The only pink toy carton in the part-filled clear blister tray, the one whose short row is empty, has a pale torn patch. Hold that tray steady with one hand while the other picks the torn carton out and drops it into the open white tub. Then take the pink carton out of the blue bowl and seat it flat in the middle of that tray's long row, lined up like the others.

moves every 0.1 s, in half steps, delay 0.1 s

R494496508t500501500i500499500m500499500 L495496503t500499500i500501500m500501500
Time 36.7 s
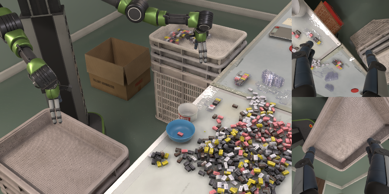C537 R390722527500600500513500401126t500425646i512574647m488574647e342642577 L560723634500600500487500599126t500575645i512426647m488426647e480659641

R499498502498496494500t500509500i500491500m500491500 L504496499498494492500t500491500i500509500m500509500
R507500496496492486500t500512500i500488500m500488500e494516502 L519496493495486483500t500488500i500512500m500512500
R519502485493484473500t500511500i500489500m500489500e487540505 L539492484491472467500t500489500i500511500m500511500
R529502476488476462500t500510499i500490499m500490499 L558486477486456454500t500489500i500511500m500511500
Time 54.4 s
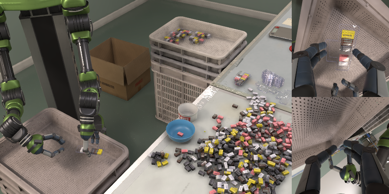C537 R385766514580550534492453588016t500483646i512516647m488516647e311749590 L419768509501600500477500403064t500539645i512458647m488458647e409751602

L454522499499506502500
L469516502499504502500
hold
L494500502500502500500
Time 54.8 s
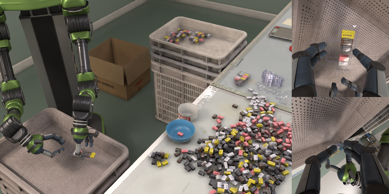C537 R385766514580550534492453588016t500483646i512516647m488516647e311749590 L412771509500600500474500404064t500539645i512458647m488458647e406752604

hold
hold
hold
hold
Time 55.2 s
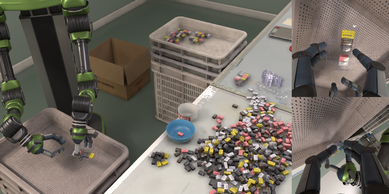C537 R385766514580550534492453588016t500483646i512516647m488516647e311749590 L412771509500600500473500404064t500539645i512458647m488458647e406752604

hold
L501500502
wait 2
L501500502
L499504502
L499508502
L499512502
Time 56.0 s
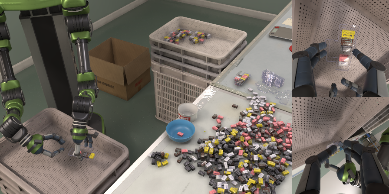C537 R385766514580550534492453588016t500483646i512516647m488516647e311749590 L412772509500600500473500404064t500539645i512458647m488458647e406752604

L498514501
L500514500
L500514500
L501512502
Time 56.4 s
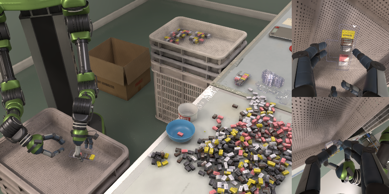C537 R385766514580550534492453588016t500483646i512516647m488516647e311749590 L412774509500600500473500404064t500539645i512458647m488458647e406753604

L499512502
L499512502
L499514502
L499514502
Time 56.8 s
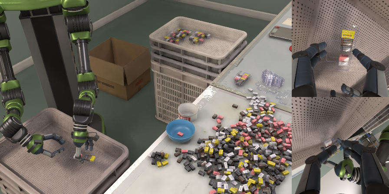C537 R385766514580550534492453588016t500483646i512516647m488516647e311749590 L412777509500600500473500404064t500539645i512458647m488458647e406753605

L499514502
L499512502
L501512502
L501512502
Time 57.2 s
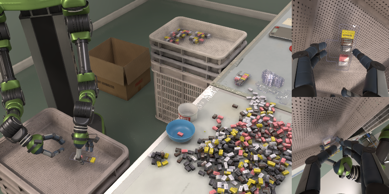C537 R385766514580550534492453588016t500483646i512516647m488516647e311749590 L412779509500600500473500404064t500539645i512458647m488458647e406754606

L500512500
L498512501
L498512501
L499512502
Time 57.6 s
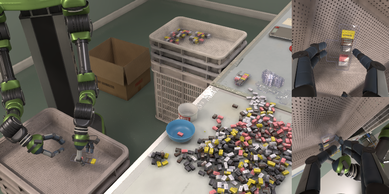C537 R385766514580550534492453588016t500483646i512516647m488516647e311749590 L412782509500600500473500404064t500539645i512458647m488458647e406754607

L499514502
L499514502
L499514502
L501512502
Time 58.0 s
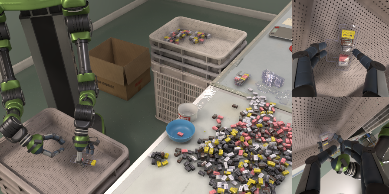C537 R385766514580550534492453588016t500483646i512516647m488516647e311749590 L412784509500600500473500404064t500539645i512458647m488458647e406755607

L501512502
L501512502
L499514502
L499514502
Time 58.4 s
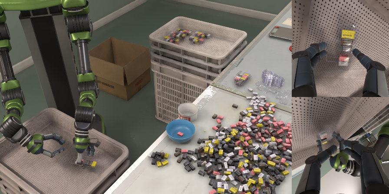C537 R385766514580550534492453588016t500483646i512516647m488516647e311749590 L412786509500600500473500404064t500539645i512458647m488458647e406755608

L498512501
L498512501
L500512500
L501514502
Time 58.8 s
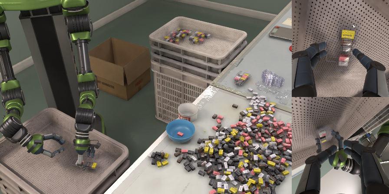C537 R385766514580550534492453588016t500483646i512516647m488516647e311749590 L412789509500600500473500404064t500539645i512458647m488458647e406756608

L501512502
L499510502
L499506502
L499504502
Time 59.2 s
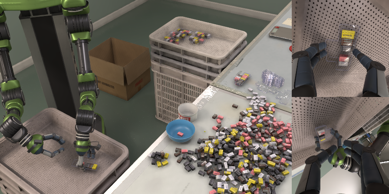C537 R385766514580550534492453588016t500483646i512516647m488516647e311749590 L412791509500600500473500404064t500539645i512458647m488458647e406756609

L499504502
L501504502
L501504502
L500504500
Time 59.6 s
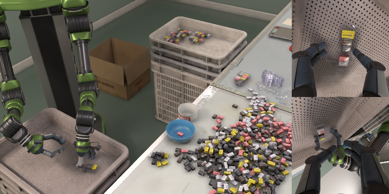C537 R385766514580550534492453588016t500483646i512516647m488516647e311749590 L412792509500600500473500404064t500539645i512458647m488458647e406756609

L498504501
L499498502
hold
hold
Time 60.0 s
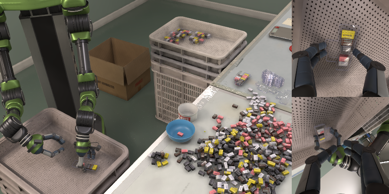C537 R385766514580550534492453588016t500483646i512516647m488516647e311749590 L412792509500600500473500404064t500539645i512458647m488458647e406756609

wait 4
L500498500t500497500i500502500m500502500
Lt500501500i500499500m500499500
Lt500502500i500498500m500498500
Lt500503500i500497500m500497500
Lt500504500i500496500m500496500
Lt500506500i500496500m500496500
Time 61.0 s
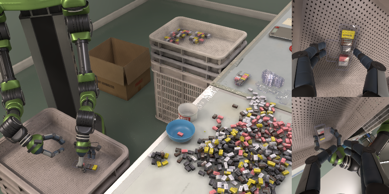C537 R385766514580550534492453588016t500483646i512516647m488516647e311749590 L412792509500600500473500404069t500542645i512456647m488456647e406756609

hold
Li500499500m500499500
Li500501500m500501500
L499496502
L499488502
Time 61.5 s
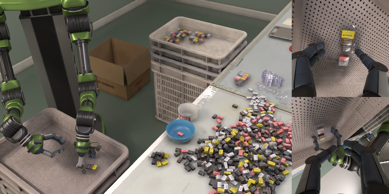C537 R385766514580550534492453588016t500483646i512516647m488516647e311749590 L412792509500600500473500404077t500547645i512453647m488453647e406756609

L499476502
L499466502
L498462501t500498500i500502500m500502500
L496470501497502497500t500490500i500510500m500510500
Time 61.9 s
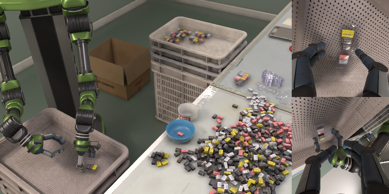C537 R385766514580550534492453588016t500483646i512516647m488516647e311749590 L412789509500600500473500404076t500547645i512454647m488454647e406756608

L494480502496508491500t500488500i500512500m500512500
L492488502492512486500t500488500i500512500m500512500
L490492503492514484500t500488500i500512500m500512500
R505510503 L490494503490514484500t500488500i500512500m500512500
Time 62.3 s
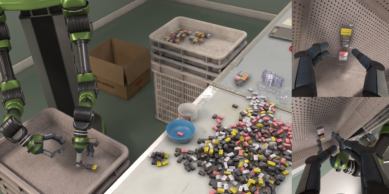C537 R385766514580550534492453588016t500483646i512516647m488516647e311749590 L412786509505600497469499405052t500535645i512466647m488466647e404757609

R511528503500502500500 L490494503490516484500t500488500i500512500m500512500
R519544503 L491496504490516484500t500498499i500502499m500502499
R522552505 L490494503490516484500t500499500i500501500m500501500
R524552504500502500500 L491496504490516484500t500499500i500501500m500501500
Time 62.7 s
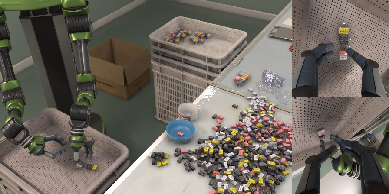C537 R387770514580550533493453588016t500483646i512516647m488516647e311750591 L410785509513599491461497408032t500525645i512476646m488476646e403759612

R526550506500504500500 L490494503490516484500t500494499i500505499m500505499
R527544508 L490494503489516482500t500492498i500507499m500507499
R527538509 L490494503489514482500t500498500i500503500m500503500
R526534512 L491496504490514484500t500499500i500501500m500501500
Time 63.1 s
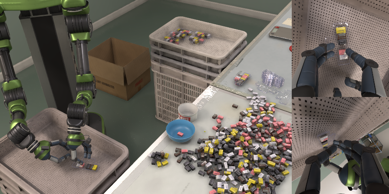C537 R392778514581549532494452588016t500483646i512516647m488516647e313750592 L409784509521596484452495412022t500519644i512480646m488480646e401761615

R526530512 L490496503490514484500t500503502i500499501m500499501
R524528512 L490496503490516484500t500502501
R519524510498500501500 L490498503492516484500t500501501
R510524508 L493502504492514486500
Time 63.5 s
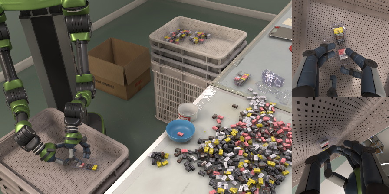C537 R396783516581550532494453588016t500483646i512516647m488516647e315751593 L408784509528593476445495417024t500521645i512480647m488479647e399763618

R503522503 L494506502493510489500
R501516502 L495510503m500501500
hold
hold
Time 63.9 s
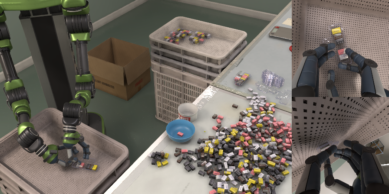C537 R397787516581550532494453588016t500483646i512516647m488516647e315751593 L407785509532590472440496420024t500521646i512479647m488480647e399764620

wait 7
R500500500
R500502500
R501504502
R499504502
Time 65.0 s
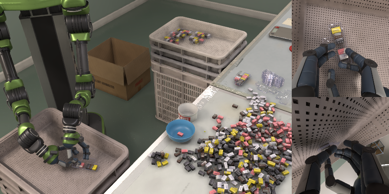C537 R397787516581550532494453588016t500483646i512516647m488516647e315750593 L407785509532590471440496420024t500521646i512479647m488480647e399764621

R499506502
L500498500
hold
hold
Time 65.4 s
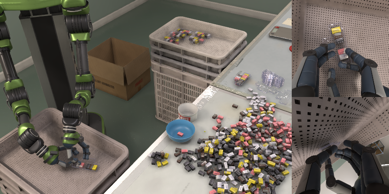C537 R397788516581550532494454588014t500485645i512516647m488516647e315750593 L407785509532590471440496420024t500521646i512479647m488480647e399764620

Rt500497501
hold
Rt500496501
hold
L499506502
Rt500495501 L499514502
L499520502
L501520502
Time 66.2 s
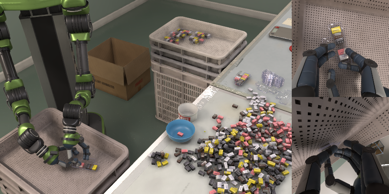C537 R397788516581550532494454588015t500484645i512516647m488516647e315750593 L407787509532590471440496420024t500521646i512479647m488480647e399764621

Rt500495502 L501516502
Rt500494502
R499502502
hold
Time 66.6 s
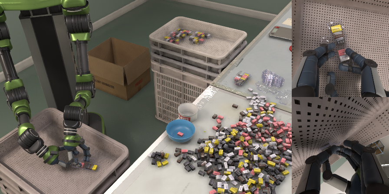C537 R397788516581550532494453588015t500484645i512516647m488516647e315750593 L407789509532590471440496420024t500521646i512479647m488480647e399765622

Rt500494502
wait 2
Rt500494502
L498500501
R499502502 L498502501
Rt500493502
L501502502
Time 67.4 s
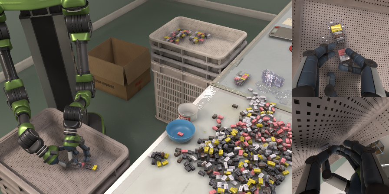C537 R397787516581550532494453588016t500483646i512516647m488516647e315750593 L407789509532590471440496420024t500521646i512479647m488480647e399765622

L501502502
L501504502
Lt500499500i500501500m500501500
L499502502502500499500t500496499i500503499m500503499
Lt500493497i500506498m500506498
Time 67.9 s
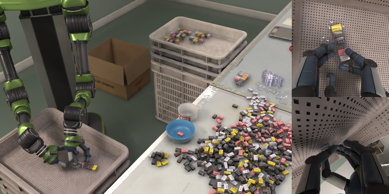C537 R397787516581550532494453588017t500483646i512516647m488516647e315750593 L407790509532590471440496420023t500520646i512480647m488481647e399765622

Lt500492497i500506498
R499502502 Lt500495498i500503499m500502499
L500500500t500496499i500502500m500502500
Rt500495501 L499500496t500496499
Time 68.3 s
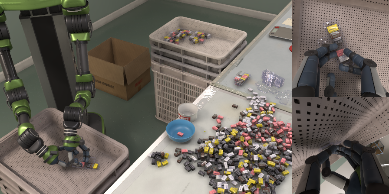C537 R397787516581550532494453588017t500482646i512516647m488516647e315750593 L407790509532591472440496420014t500516644i512485645m488484645e399765622

L498500494
hold
Lt500496499i500502500m500504499
Rt500497501 L499500498m500505499
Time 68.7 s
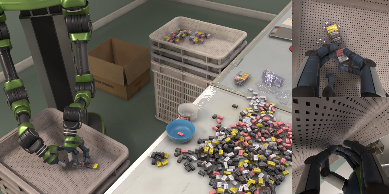C537 R397787516581550532494453588018t500481646i512516647m488516647e315750593 L407790508532591472440497420012t500515644i512487645m488483646e399764621

hold
Lm500506498
hold
Rt500498501
L500494500
L500486500
L500476500
Rt500498501 L500468500t500498500i500499500m500505499
